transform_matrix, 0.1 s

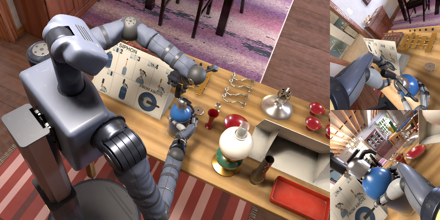R 520 -56 143, 36 92 -13, 93 -37 1, 94, tips 15 -11 123, 21 97 125, 4 97 125, -12 96 122, -27 93 108. L 516 -14 310, 0 0 -100, -20 -98 0, 31, tips 14 -24 124, 24 -70 125, 6 -70 126, -10 -40 66, -21 -39 59. Base. Camera -195 -606 1392, 43 40 -81, 75 -65 8
right matrix: 0.041 0.931 0.364 0.520 0.120 -0.366 0.923 -0.056 0.992 0.006 -0.127 0.143; gripper: 0.094; thumb: 0.015 -0.011 0.123; index: 0.021 0.097 0.125; middle: 0.004 0.097 0.125; ring: -0.012 0.096 0.122; little: -0.027 0.093 0.108
left matrix: 0.980 -0.200 -0.003 0.516 -0.200 -0.980 0.004 -0.014 -0.004 -0.004 -1.000 0.310; gripper: 0.031; thumb: 0.014 -0.024 0.124; index: 0.024 -0.070 0.125; middle: 0.006 -0.070 0.126; ring: -0.010 -0.040 0.066; little: -0.021 -0.039 0.059
base: 0.000 0.000 0.000

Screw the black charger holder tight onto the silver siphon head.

right matrix: 0.051 0.931 0.361 0.518 0.125 -0.365 0.923 -0.056 0.991 -0.001 -0.135 0.137; gripper: 0.079; thumb: 0.011 0.017 0.127; index: 0.020 0.078 0.126; middle: 0.004 0.087 0.125; ring: -0.012 0.092 0.123; little: -0.026 0.093 0.108
left matrix: 0.979 -0.204 -0.004 0.517 -0.204 -0.979 0.004 -0.014 -0.005 -0.003 -1.000 0.309; thumb: 0.015 -0.024 0.124; ring: -0.010 -0.040 0.065
